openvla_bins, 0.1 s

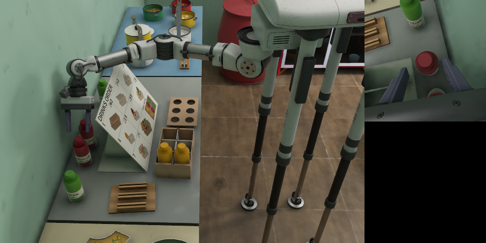R -386 27 1376, 0 100 10, -100 -1 6, 60. Base. Camera 1065, -3 -76 -65

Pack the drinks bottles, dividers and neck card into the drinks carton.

128 136 129 128 128 128 139 128 128 128
